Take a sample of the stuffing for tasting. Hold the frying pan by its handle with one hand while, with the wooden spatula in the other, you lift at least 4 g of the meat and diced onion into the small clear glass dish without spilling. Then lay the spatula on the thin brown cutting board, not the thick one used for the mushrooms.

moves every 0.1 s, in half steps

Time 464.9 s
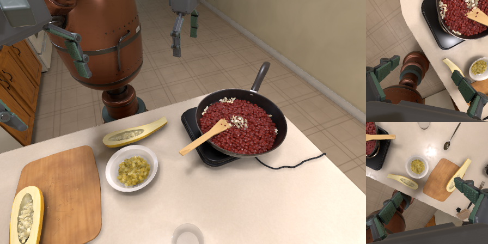C549 R441559320500600500460500408138e459508406 L501585418500600500460500408138e514531503

R500500500500500500460 L500500500500500500460
R503502501499498498460 L503500501501502497460
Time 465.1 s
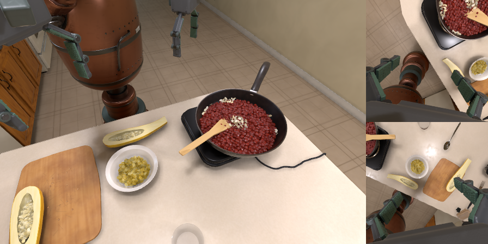C549 R441559320500600500460500408134e459508406 L501585418500600500460500408135e514531503

R509504503501496497460 L507502502503504495460
R521512508502488493460 L516508505505508490460
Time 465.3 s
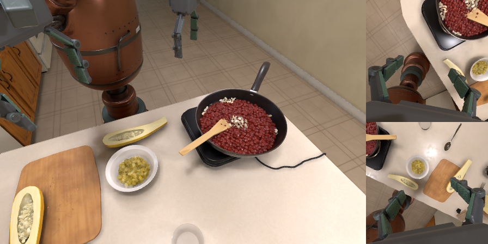C549 R441559320501600500461500408123e459508406 L501585418501600501459501409124e513531503

R537520509503482491460 L528512508509512482460
R550530513504474486460 L539518511513518475461
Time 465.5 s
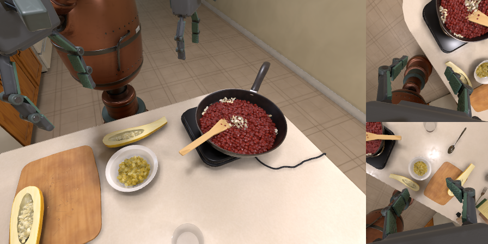C549 R444561321503600501466502406105e459508407 L503586418505600503456505410106e513530502

R562536516505470482460 L546520513515522468500
R568540516506466479468 L550522513516524465500
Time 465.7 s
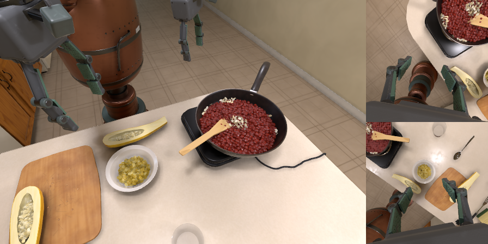C549 R451565322510599504477506403082e460508408 L508589420518598508450516415083e512529500

R571540518505464477500 L550522513518524465500
R571540519505464477500 L552522513518524465500
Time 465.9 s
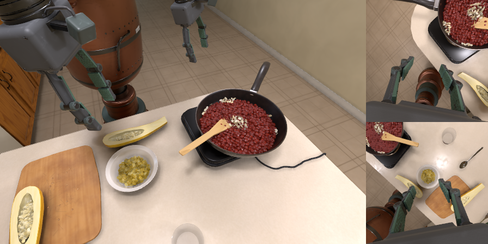C549 R457569324516599507489509401064e460508408 L513591421529595511446526420076e510527499

R571540519505464477500e497496497 L552522513518524465500
R571542518505464477500e496498493 L552522513518524465500
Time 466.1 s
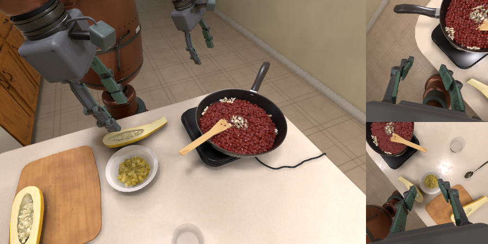C549 R462571325520598510498510401064e460508408 L517593422537592514444534424076e509526498

R571540518505464477500e496500489 L552520513516524465500
R571540518505464477500e500506485 L550520513517526467500
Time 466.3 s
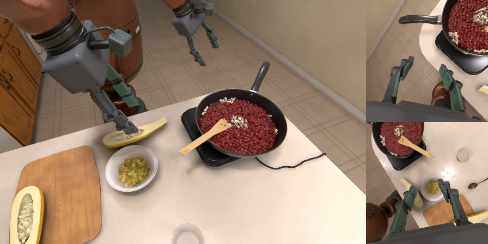C549 R470576327526595515513512402064e459508407 L523595423551585515443546432076e508525497

R571540519506464479500e501510483 L550522513517526467500
R571542519506464479500 L550522513519524467500
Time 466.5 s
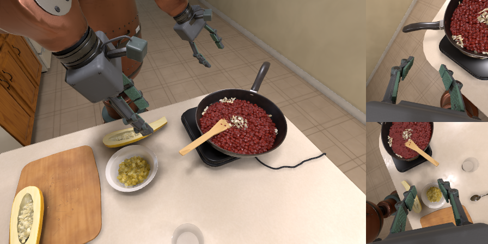C549 R475579328529594519522513403064e460509405 L526596424558580515442553438076e508525496

R571542519505464477500 L550522513518524465500
R571542518505464477500 L552520511518524465500
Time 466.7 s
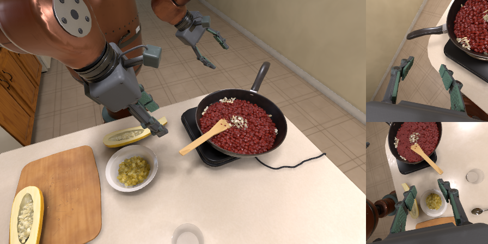C549 R482583330533591524534513407064e460511403 L531599425567573515444563446076e507524495

R569540518505464477500 L550520512516524465500
R569542520503466478500 L550520513516524465500
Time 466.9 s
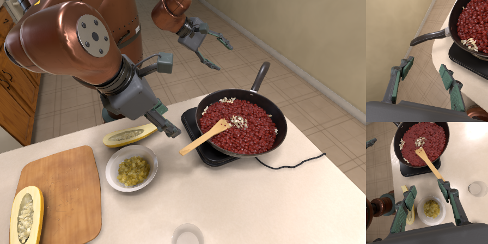C549 R488587331536589530545512412064e460513400 L535600426576564514448572454076e506524494

R569544518504466480500 L550522513517524467500
R569550520504468480500 L550522512519524467500
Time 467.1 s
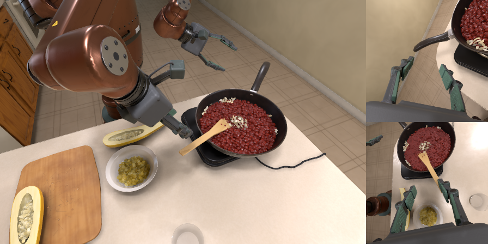C549 R496592333538585536558509419064e461516397 L541603427584553510454581463076e506524494

R566558517505470482500 L550522512519524467500
R562562516505476484500 L549520510518526465500
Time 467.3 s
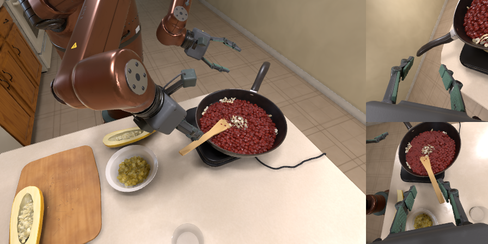C549 R502597335539582542565507425064e461520394 L546605428590543506460587472076e506525492

R555558514504480486500 L550520512516526465500
R542546512503486489500 L550522513516524465500
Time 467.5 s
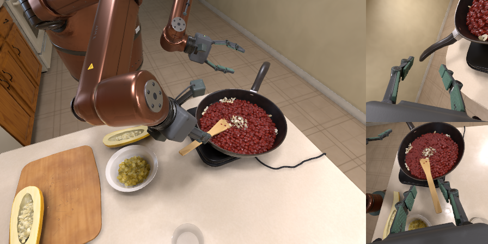C549 R507602336539580545570506429064e462524391 L551607429595532500468593479076e505526491

R528532508499490492500 L550524513517524467500
R514518504 L552528513517524467500
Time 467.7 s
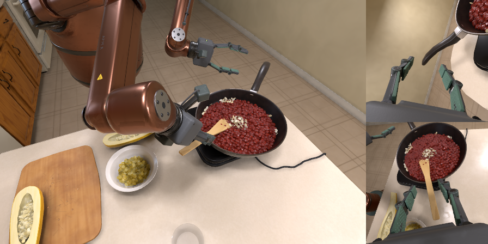C549 R509605337539579546572505431064e463527390 L554609430597525496475596484076e505528490

R507508502499498498500 L555532514517524467500
L557538514517522467500
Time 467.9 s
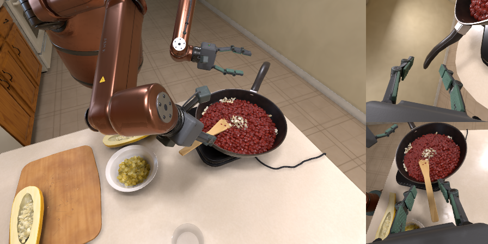C549 R510606337540579547573504431064e463528390 L560612431598513488486599493076e505531488

L557540514516520470500
L545534511512516477500
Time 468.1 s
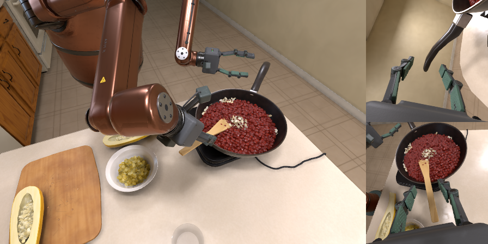C549 R510606337540579547573504431064e463528390 L566616432598504483495600499076e506535486

L530526509508512485500
R499498503 L516514505506508492500
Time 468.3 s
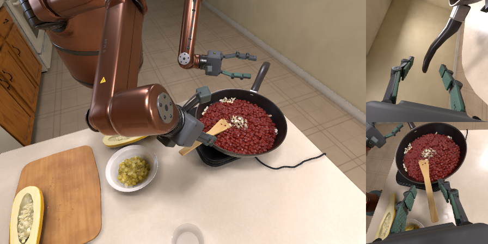C549 R510606337540579547573504431064e463528390 L568618433598501480499600500076e506539486

hold
hold
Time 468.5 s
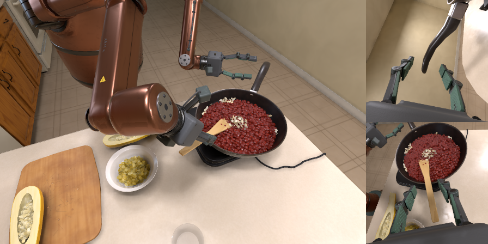C549 R510606337540579546573504431064e463528390 L569619433598500478501600502076e506540486

hold
R498506501500500500482 L508498499498500501482
R498514501 L518498496
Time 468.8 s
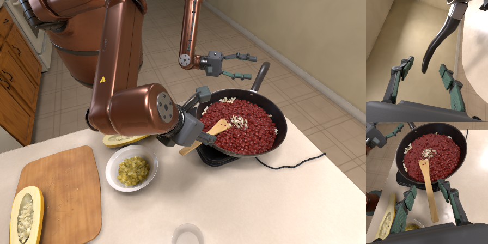C549 R510606337540579546573504431062e463528390 L569619433598500478500600502075e506540486

R498530501 L537500492499498498500e510512512
R498542501e510530497 L551500488
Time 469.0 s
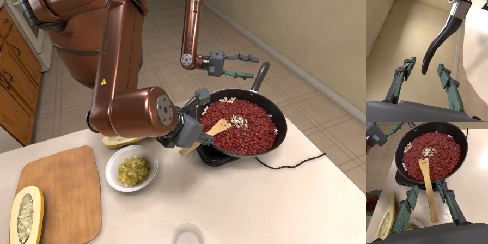C549 R509607337540579546573504431051e463529390 L571618433598500478500600501066e507540486

R498550501e515544501 L561500487
R498550501e515546501 L559500488
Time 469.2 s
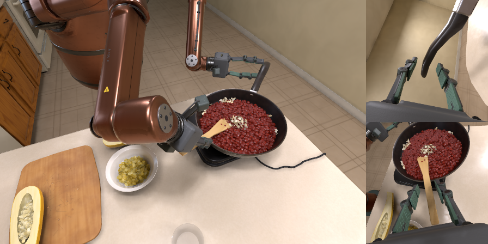C549 R509613337540579547573504431046e464533390 L577619431598499479501600501058e508543487

R496538501 L547498489
R496526501 L534500494
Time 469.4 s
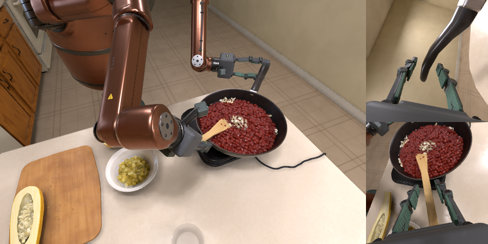C549 R509617337539579547573504431046e465536390 L582619430598499479502600501058e509544488

hold
L506500500
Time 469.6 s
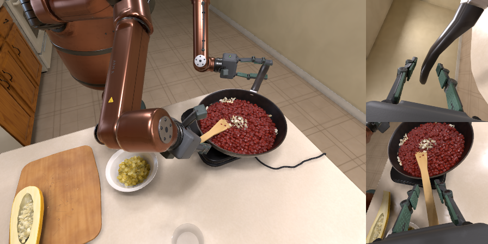C549 R509618337540579547573504431046e466537390 L584619430598499479501600501058e509544488

hold
R500500500
hold
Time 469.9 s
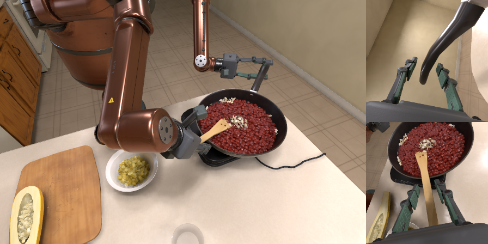C549 R509618337540579547573504431046e466537390 L584619430598499479501600502058e509544488

R500500500500502500460 L498498501500500500460
R500498500500502500460 L500498500500500500460
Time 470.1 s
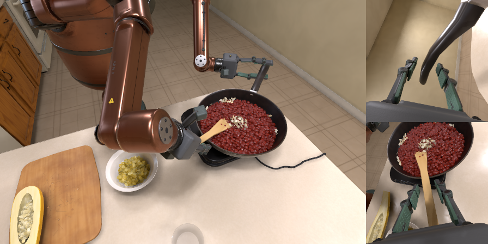C549 R509619337540579546572504431045e466537390 L584619430598499479501600502057e509544488

R501498502500500500460 L500498500498500501460
R501498502500500500460 L500498500498500501460
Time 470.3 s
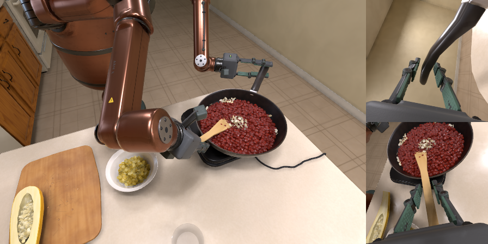C549 R509618337540579546572504431028e466537390 L584619430598499479501600501038e509544488

L498500501500500500460
L498500501500500500467
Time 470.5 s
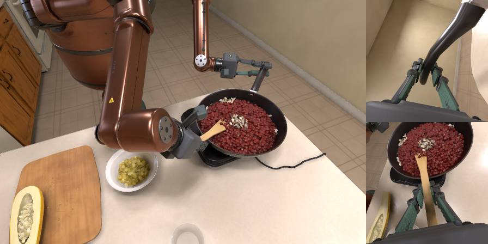C549 R509618337540579546572504431019e466537390 L584619429598499479501600501026e509544488

hold
hold
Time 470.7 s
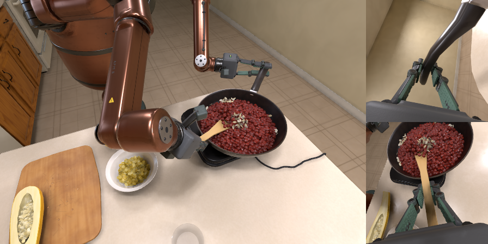C549 R509618337540579546572504431018e466537390 L584619430598499479501600501026e509544488

hold
hold
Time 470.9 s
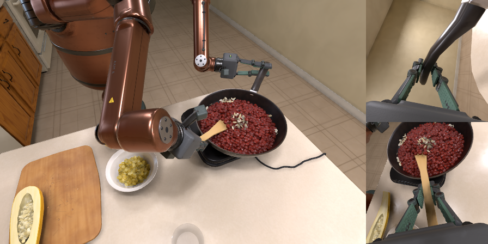C549 R509618337540579546572504431018e466537390 L584619430598499479501600501025e509544488

hold
hold
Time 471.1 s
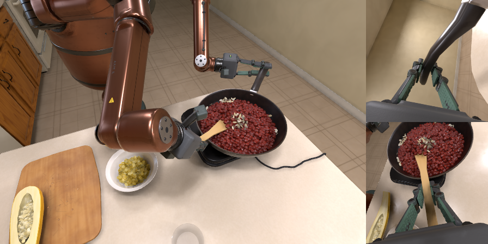C549 R509618337540579546572504431018e466537390 L584619430598499479501600501025e509544488

hold
R495496497
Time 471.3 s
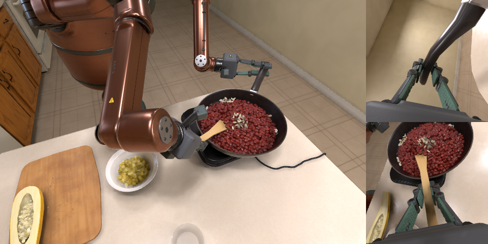C549 R509619337540579546572504431018e466537390 L584619430598499479501600501025e509544488

R492492496498500501500
R486482490496500501500
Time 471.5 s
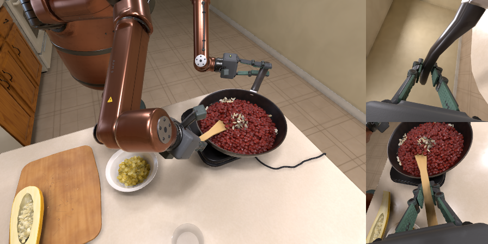C549 R508618336540579546572504431018e466537390 L584619430598499479501600501025e509544488

R481474487494500502500
R474466483492502502500
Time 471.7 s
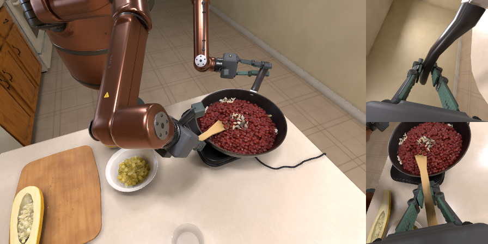C549 R507615335539581544572503430018e465535390 L584619430598499479501600501025e509544488

R469462482490502503500
R470456486489504506500
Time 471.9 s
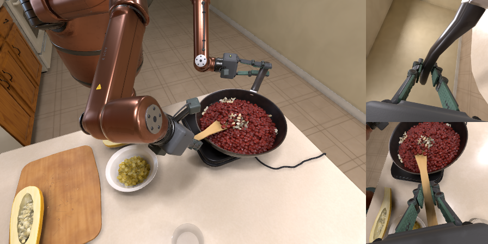C549 R504612333539582541571501430018e465533391 L584619430598499479501600501025e509544488

R473448496488506510500
R480438510486512515500
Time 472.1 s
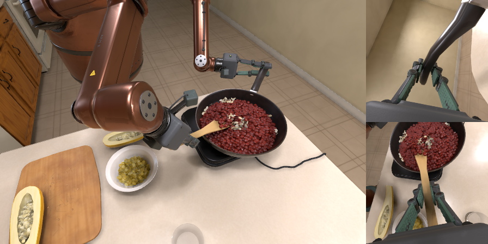C549 R502609333538584538570501429018e465530394 L584619430598499479501600501025e509544488

R484430524483518520500
R493424538480524523500
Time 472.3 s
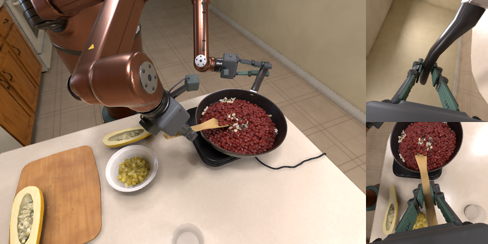C549 R500601335534589530565501424018e467526401 L584619430598499479501600501025e509544488

R500420546481526525500
R509422549481526527500
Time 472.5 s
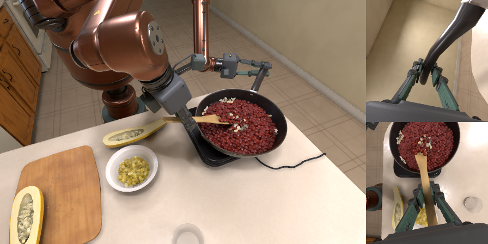C549 R501594339529593521558500418018e468522411 L584619430598499479501600501025e509544488

R514424550482526529500
R521430548484526530500
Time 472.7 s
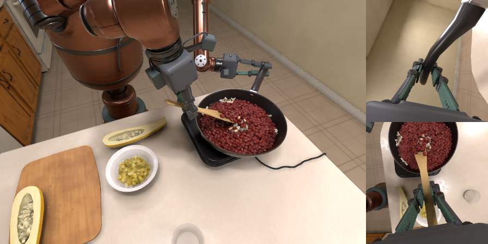C549 R502587344521597513551500414018e469521421 L584619430598499479501600501025e509544488

R527434546484526530500
R534438542486526530500
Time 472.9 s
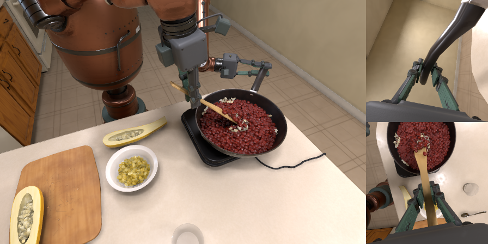C549 R505582348512599507544501410018e469521428 L584619430598499479501600501025e509544488

R535446539488526527500
R529464531491522519500
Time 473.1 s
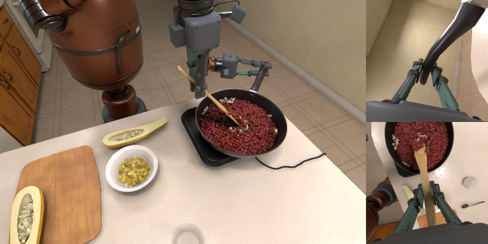C549 R508577351504600502536500407018e470522431 L584619430598499479501600501025e509544488

R515488522497516509500
R492520507503510495500e499500515
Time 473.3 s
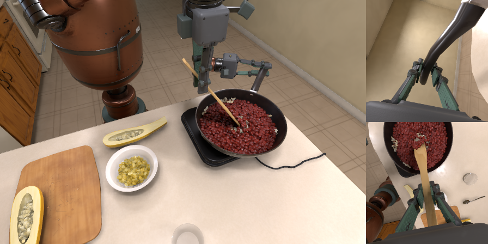C549 R509576353501600500532500405018e470523433 L584619430598499479501600501025e509544488

R473548496507506481500
R459576490511502467500
